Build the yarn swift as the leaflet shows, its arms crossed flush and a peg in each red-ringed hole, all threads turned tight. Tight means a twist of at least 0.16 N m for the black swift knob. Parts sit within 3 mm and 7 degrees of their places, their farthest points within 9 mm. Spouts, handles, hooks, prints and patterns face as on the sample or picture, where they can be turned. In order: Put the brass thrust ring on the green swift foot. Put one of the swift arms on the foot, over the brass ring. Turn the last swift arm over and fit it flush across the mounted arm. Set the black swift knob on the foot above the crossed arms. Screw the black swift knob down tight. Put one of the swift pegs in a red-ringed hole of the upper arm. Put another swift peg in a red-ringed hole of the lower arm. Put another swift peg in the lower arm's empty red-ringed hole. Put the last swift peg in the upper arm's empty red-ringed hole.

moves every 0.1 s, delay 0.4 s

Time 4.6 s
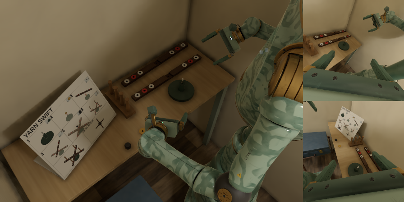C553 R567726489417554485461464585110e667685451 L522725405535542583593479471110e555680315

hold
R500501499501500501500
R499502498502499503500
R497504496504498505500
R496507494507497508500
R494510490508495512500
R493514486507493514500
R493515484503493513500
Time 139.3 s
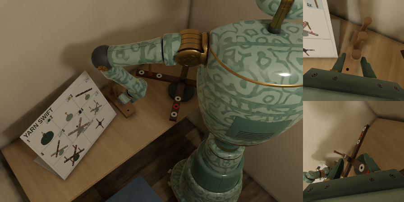C553 R586774500425523562558568545062e680737421 L464795476458583537566500575046e460685438

L499502500
hold
hold
hold
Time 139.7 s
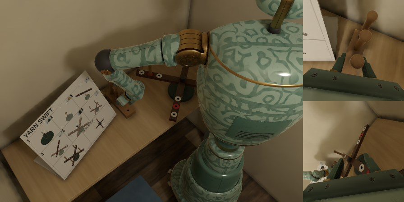C553 R586774500425523562558568545062e680737421 L461801478458583537566500575046e462690439

hold
L500500500500500500460
L500500500500500500460
L500500500500500500460
L500499500500500500483
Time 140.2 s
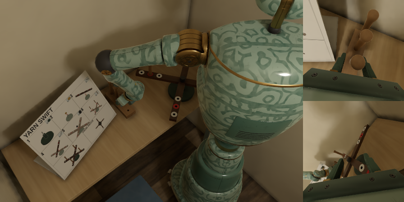C553 R586774500425523562558568545062e680737421 L461801478458583537566500575046e462690439

hold
hold
L500499500
L500493500
L501485500
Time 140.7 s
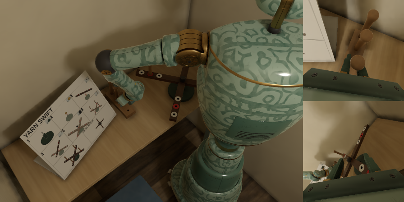C553 R586774500425523562558568545062e680737421 L461801478458583537566500575017e462690439

L501477500
L504472502500501500500
L514471509500503500500
L526474517500505500500
L536479524501507500500
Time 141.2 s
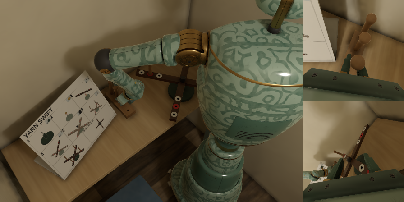C553 R586774500425523562558568545062e680737421 L461798478458583537566500575017e461687439

L542483528501508500500
L546485530500508500500
L546487529500509500500
L546489530500509500500e510520518
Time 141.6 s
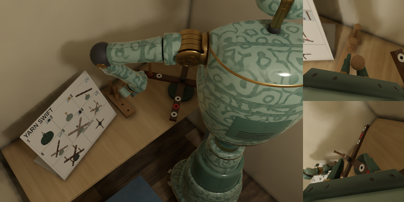C553 R586774500425523562558568545062e680737421 L467787482460583538569500572017e459680439

L547490530501508500500
L546490530501508500500
L546490530500508500500
L546490530500507500500
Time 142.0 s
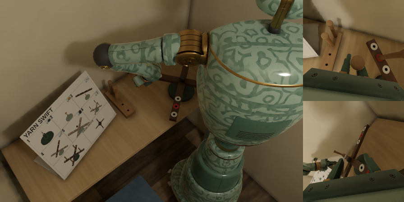C553 R586774500425523562558568545062e680737421 L486780494464583543577500563017e461686442

L546491530501507500500
L546492530501508500500
L547492530500508500500
L546493530500507499500
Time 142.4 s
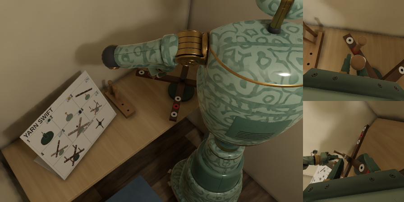C553 R586774500425523562558568545062e680737421 L506776507470583547584500554017e467696451

L546493531501507499500
L546495531501507500500
L546497530500507500500
L542502527500507500500e535506525
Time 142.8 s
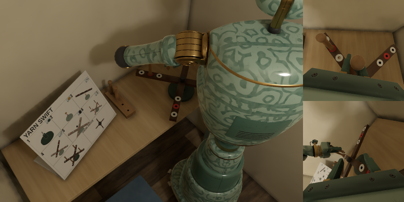C553 R586774500425523562558568545062e680737421 L526773520475583550590501544017e478706462

L536506523501506500500e531504520
L524510515
L512511508500502499500
L504509503
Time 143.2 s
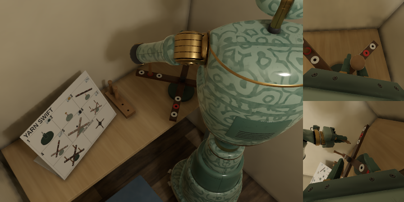C553 R586774500425523562558568545062e680737421 L546771534480583552594500535017e494712474

L501506500
L500504499
hold
hold
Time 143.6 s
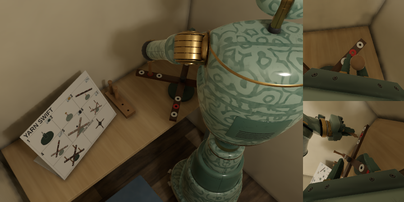C553 R586774500425523562558568545062e680737421 L557775541484583554596500529017e504713480

hold
hold
L498500506
L495501513
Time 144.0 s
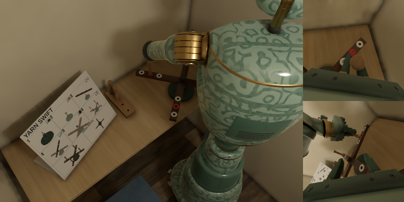C553 R586774500425523562558568545062e680737421 L557777542484583554596500529017e504714480

L494501518
L492502520
L494505514
L497507507
L499509502
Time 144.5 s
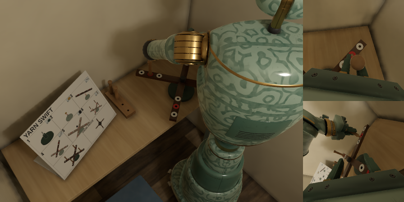C553 R586774500425523562558568545062e680737421 L556778545484583553596500529017e505713481

L500510500
L501510500
L500510500
L500510500
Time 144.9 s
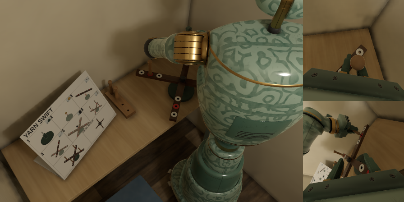C553 R586774500425523562558568545062e680737421 L554780551484583553596500529017e506712482

L499512499
L499513500
L500513500
hold
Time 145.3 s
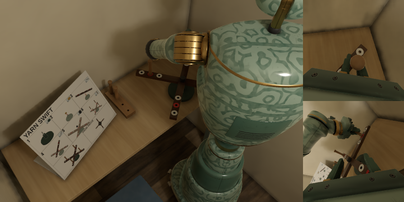C553 R586774500425523562558568545062e680737421 L554784551484583554596500529017e508713482

hold
hold
L499502499
L499497499
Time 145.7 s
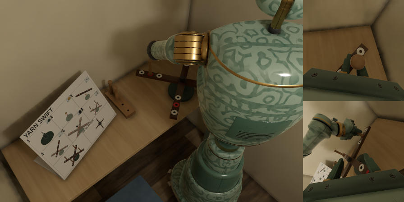C553 R586774500425523562558567545062e680737421 L554787551484583554596500529017e509715482

L499494499
L499492499
L500493500
hold
L500499500
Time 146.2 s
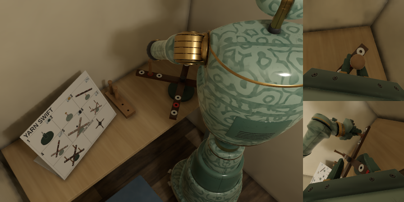C553 R586774500425523562558568545062e680737421 L554787551484583554596500529017e509714482

hold
L500499500500500500529
hold
L500500500
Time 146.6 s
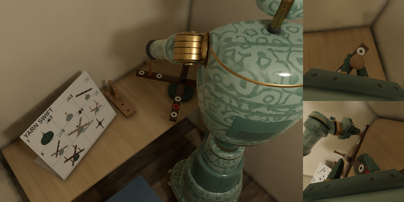C553 R586774500425523562558568545062e680737421 L554784550484583553596500529017e508714482

hold
L500499499
L501494496
L501488492
